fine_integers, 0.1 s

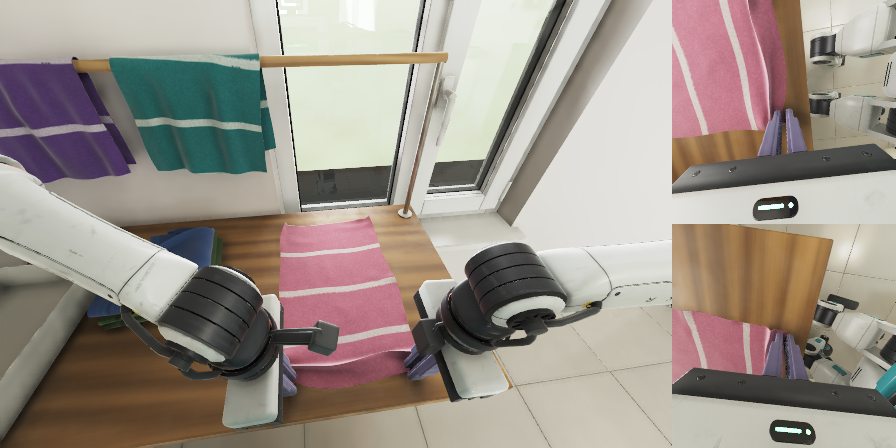R 303 -129 14, 6 11 -99, -99 -12 -7, 6. L 282 76 14, 8 -9 -99, -99 -13 -7, 9. Base. Head 0 42. Camera 153 0 465, 74 0 -67, 0 -100 0
30299,-12888,1425,-22594,19968,472,640,28171,7639,1426,23403,-20632,1951,888,0,0,0,2,7336

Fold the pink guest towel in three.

30400,-12888,1425,-22584,19982,479,677,28272,7738,1426,23412,-20611,1942,698,4,5,1,-22,7327
